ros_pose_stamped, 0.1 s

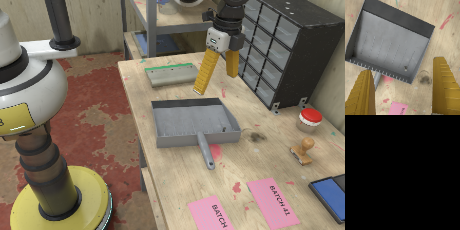R 243 578 151, 0 0 -100, -40 92 0, 111. Camera 774 260 571, -70 26 -67, 30 95 5
pose: {position: {x: 0.2427, y: 0.5785, z: 0.1513}, orientation: {x: -0.206, y: 0.979, z: -0.002, w: 0.002}}
gripper: {position: 0.1110}

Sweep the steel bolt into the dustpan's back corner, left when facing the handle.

finished: true
